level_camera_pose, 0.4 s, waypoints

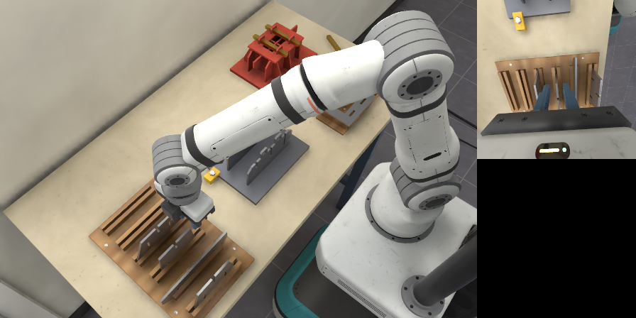R -102 804 365, 1 100 1, 76 0 -66, 26. Camera 928, 0 85 53, 100 0 0
R475701341501600501576500434026

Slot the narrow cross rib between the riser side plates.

R466705332500600501576500434026
